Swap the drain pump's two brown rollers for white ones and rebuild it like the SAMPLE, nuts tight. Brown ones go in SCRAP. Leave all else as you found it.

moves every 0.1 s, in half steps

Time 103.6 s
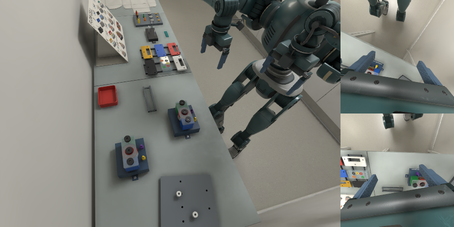C556 R552617402501600500550500413110e538574476 L600603357500600501550501413110e649564302

hold
B504499501
B514495504
B528491507
B541487510
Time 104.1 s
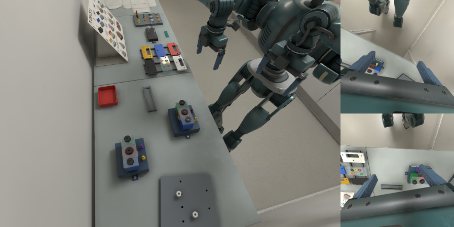C556 R545617399500600500551500414110e532574473 L593603355499600501551501414110e645564301

B551484512
B557482514
B559481515
B557482515
B551483513
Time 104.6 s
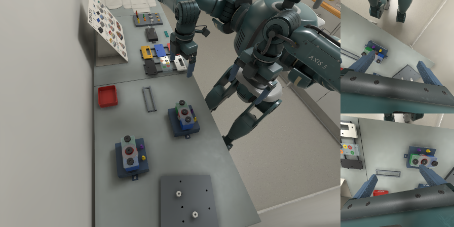C556 R516617387501600500555499417110e500574461 L566603345500600501555501417110e621564294

B542486511
B530490508
B516495504
hold
hold
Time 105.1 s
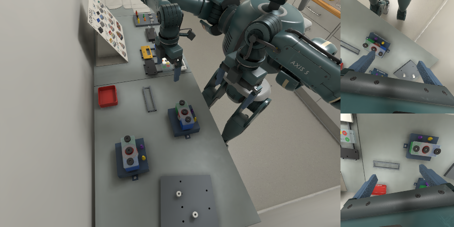C556 R505617382501600500557499418110e485574454 L556603341500600501557501418110e610564291

hold
hold
hold
hold
hold
L492508502500520500460
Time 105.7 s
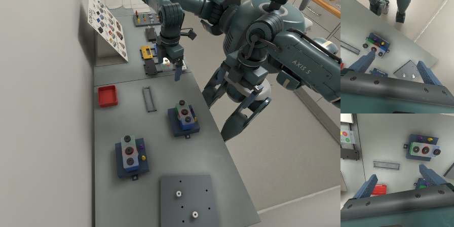C556 R506617382501600500557499418110e485574454 L557603341500600501557501418110e610564291

L484516501498544500460
L478524503498562500460
L474526505500572498460
L472528505500576498460
L472528505500576500460e470522503
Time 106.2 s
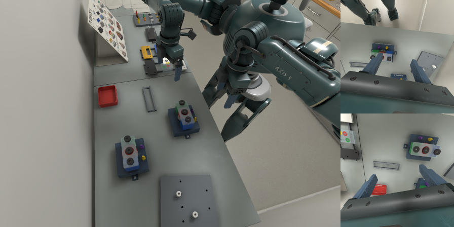C556 R506617382501600500557500418110e485574454 L551609342500600500506500400069e603569291

L474528505500576500465e476520501
L474526505500578500500e474522503
L472526505502578500500e474524503
L472528505500576500500
L472528505500576500500
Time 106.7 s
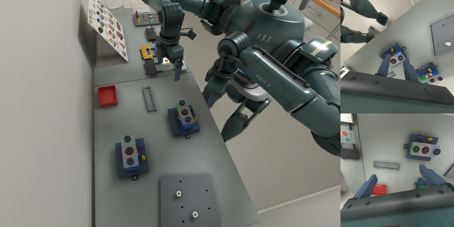C556 R506617382501600500557500418110e485574454 L544616343500600500440500420034e596575292

L472528505500578500500
L472526505500578500500
L474528505500576500500
L474528505500576500500e480518507
L472528505500578500500e482514507
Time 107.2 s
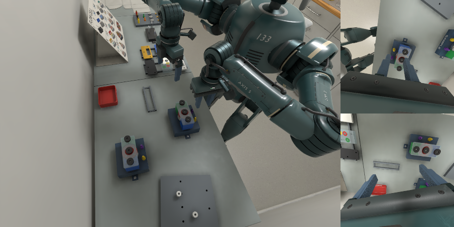C556 R506617382501600500557500418110e485574454 L536624345500600500403500477034e589582293

L472526505502578500500
L472528505502576500500
L474534505500576500500
L476542505500570502500
L484542503500548502500
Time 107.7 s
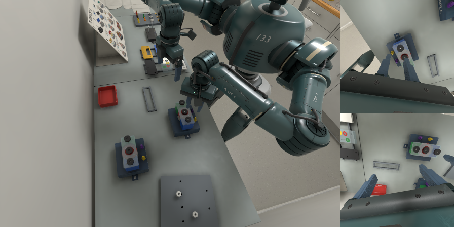C556 R506617382501600500557499418110e485574454 L529632346500600500410500544034e584588296

L492536502500522500500
L498522500
hold
hold
hold
hold
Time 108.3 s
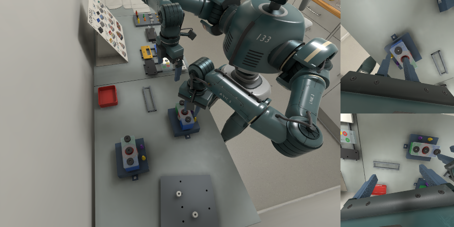C556 R506617382501600500557500418110e485574454 L528638346500600500415500553034e583591296

L498510500
L496524498500500502500
L494544496
L494554494
L496548496e502520500
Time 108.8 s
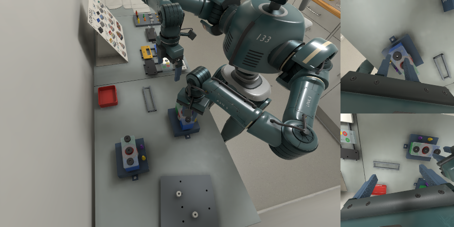C556 R506617382501600500557500418110e485574454 L527647345500600500415499552034e584595296

L500534500e502512500
L500518500e498504502
hold
L500500500
hold
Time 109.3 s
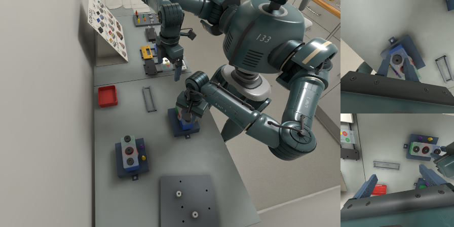C556 R506617382501600500557499418110e485574454 L527650345499600500415499552034e584596296

L500500500500500500466
L500500500
hold
hold
L500500500500492500500
